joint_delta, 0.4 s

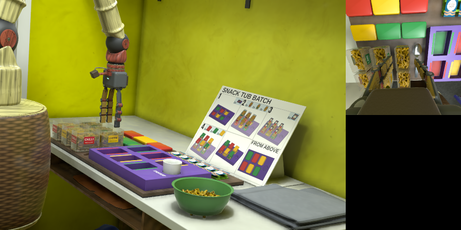R joints -20 18 32 100 0 30 19, 518 175 901, 0 0 -100, 1 -100 0, 69. Torso joints 259. Base. Camera -464 -1613 1314, 56 81 -18, 83 -56 9

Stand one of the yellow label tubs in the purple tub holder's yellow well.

R499540521482500456499500 B500500500
